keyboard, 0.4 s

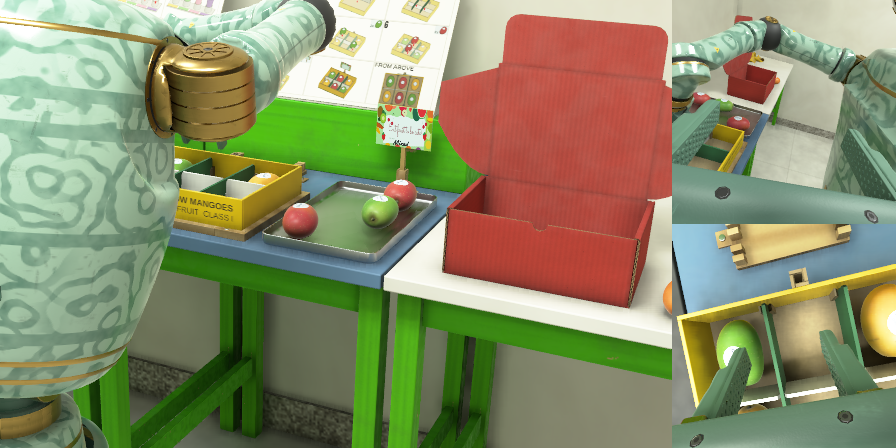R -224 445 1682, 16 91 38, 92 1 -40, 63. L -493 217 1484, 96 7 -27, -27 0 -96, 110. Base. Camera 1334, 1 34 94, 100 -4 0

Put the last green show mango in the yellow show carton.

R> d86 r1 s40 z8
